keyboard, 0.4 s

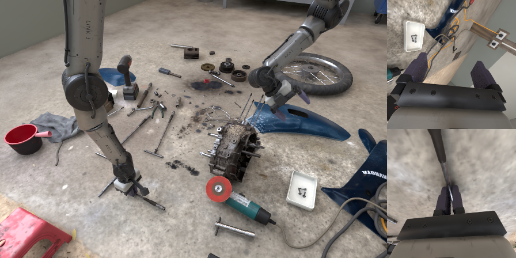R -253 821 514, 0 100 0, -47 0 -88, 8. L 375 515 672, 76 58 -29, 59 -81 -6, 94. Base. Camera 839, 0 68 74, 100 0 0

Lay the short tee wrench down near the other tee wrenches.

R> d1 f2 z22
